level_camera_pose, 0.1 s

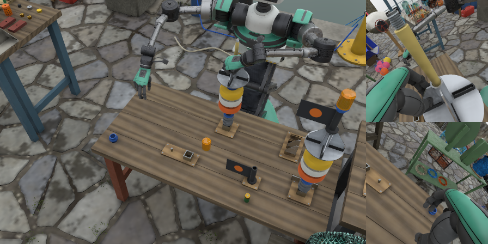R -217 1272 1310, 0 100 0, -36 0 -93, 54, tips 15 12 125, 24 81 125, 6 82 126, -10 40 66, -22 39 59. L 212 1067 1231, 3 98 22, 92 6 -38, 0, tips 14 -41 123, 23 -55 124, 6 -55 124, -10 -43 56, -22 -42 50. Base. Camera 1523, -1 76 65, 100 2 0
R446818578500600500464500407054t500500500i500500500m500500500r500500500l500500500 L553767558503598522592506462000t500500500i500500500m500500500r500500500l500500500 B500500500

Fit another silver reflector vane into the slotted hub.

Rr500500499l501500499 L553767558503598522592505462001t500501500i500498500m500498500
